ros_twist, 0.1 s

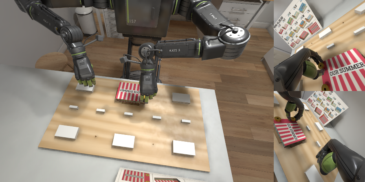R 420 -191 102, 0 0 -100, 88 48 0, 0, tips 21 44 80, 17 48 125, 6 43 74, -10 41 66, -22 39 60. L 437 55 58, -1 1 -100, -98 -18 1, 20, tips 15 -29 125, 24 -64 125, 7 -63 126, -10 -40 66, -21 -39 60. Base. Camera 777 59 636, -54 -6 -84, -14 99 2

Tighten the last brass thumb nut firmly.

right_twist: {linear: {x: 0.000, y: 0.000, z: 0.000}, angular: {x: 0.00, y: 0.00, z: 0.00}}
right_gripper: {position: 0.000}
right_thumb: {thumb_x: 0.000, thumb_y: 0.000, thumb_z: 0.000}
right_index: {index_x: 0.000, index_y: 0.000, index_z: 0.000}
right_middle: {middle_x: 0.000, middle_y: 0.000, middle_z: 0.000}
right_ring: {ring_x: 0.000, ring_y: 0.000, ring_z: 0.000}
right_little: {little_x: 0.000, little_y: 0.000, little_z: 0.000}
left_twist: {linear: {x: -0.001, y: 0.005, z: 0.000}, angular: {x: -0.01, y: 0.00, z: -1.93}}
left_gripper: {position: 0.001}
left_thumb: {thumb_x: 0.012, thumb_y: -0.131, thumb_z: -0.048}
left_index: {index_x: -0.016, index_y: 0.065, index_z: -0.019}
left_middle: {middle_x: 0.000, middle_y: 0.059, middle_z: -0.027}
left_ring: {ring_x: 0.000, ring_y: 0.000, ring_z: -0.020}
left_little: {little_x: 0.000, little_y: 0.010, little_z: -0.010}
cmd_vel: {linear: {x: 0.000, y: 0.000}, angular: {z: 0.00}}
